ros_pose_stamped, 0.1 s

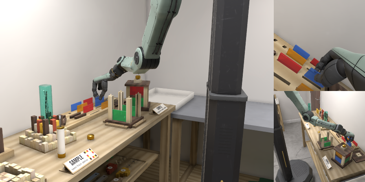R 535 -514 63, 17 -5 -98, 95 -26 17, 1, tips 20 46 148, 31 65 150, 8 66 149, -13 48 73. Base. Camera -4 1083 467, 19 -96 -21, -98 -19 1
pose: {position: {x: 0.5346, y: -0.5141, z: 0.0627}, orientation: {x: 0.792, y: 0.604, z: 0.053, w: 0.069}}
gripper: {position: 0.0007}
thumb: {thumb_x: 0.0195, thumb_y: 0.0456, thumb_z: 0.1485}
index: {index_x: 0.0308, index_y: 0.0651, index_z: 0.1499}
middle: {middle_x: 0.0080, middle_y: 0.0658, middle_z: 0.1494}
ring: {ring_x: -0.0132, ring_y: 0.0483, ring_z: 0.0726}
base: {forward: 0.0000, left: 0.0000, turn_left: 0.000}

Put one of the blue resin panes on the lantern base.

pose: {position: {x: 0.5280, y: -0.5086, z: 0.0980}, orientation: {x: 0.790, y: 0.607, z: 0.053, w: 0.068}}
gripper: {position: 0.0000}
thumb: {thumb_x: 0.0216, thumb_y: 0.0636, thumb_z: 0.1419}
index: {index_x: 0.0287, index_y: 0.0557, index_z: 0.1463}
middle: {middle_x: 0.0073, middle_y: 0.0575, middle_z: 0.1456}
ring: {ring_x: -0.0132, ring_y: 0.0494, ring_z: 0.0698}
base: {forward: -0.0002, left: 0.0000, turn_left: 0.000}
